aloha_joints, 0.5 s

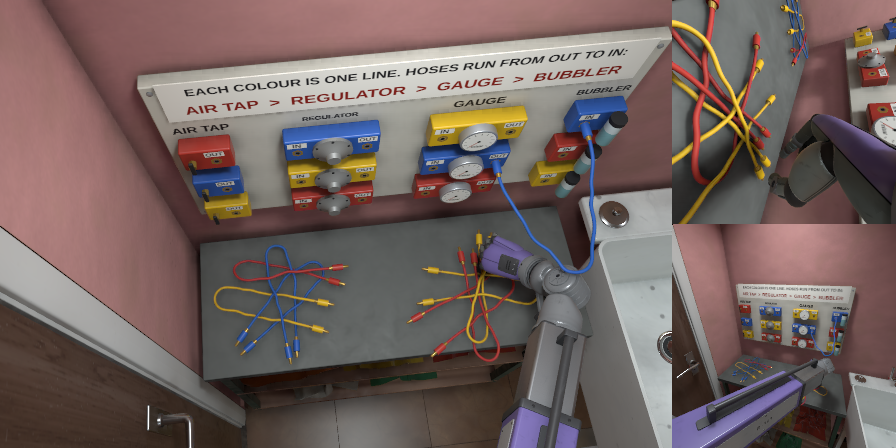R joints 36 79 129 47 -58 -130, 679 -315 76, 51 -34 -79, 47 88 -7, 9, tips 15 27 122, 15 68 123, 6 36 87, -9 32 78, -18 33 70. Torso joints 686. Base. Camera 327 128 1277, 38 -9 -92, -24 -97 0
[0.626, 1.382, 0.129, 0.814, -1.015, -2.271, 0.10, 0.015, 0.027, 0.122, 0.015, 0.068, 0.123, 0.006, 0.036, 0.087, -0.009, 0.032, 0.078, -0.018, 0.033, 0.070, 0.686, 0.000, 0.000, 0.000]

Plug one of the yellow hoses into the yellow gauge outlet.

[0.648, 1.351, 0.166, 0.871, -1.023, -2.255, 0.10, 0.015, 0.028, 0.122, 0.015, 0.068, 0.123, 0.006, 0.036, 0.087, -0.009, 0.031, 0.078, -0.018, 0.033, 0.070, 0.686, 0.000, 0.000, 0.000]
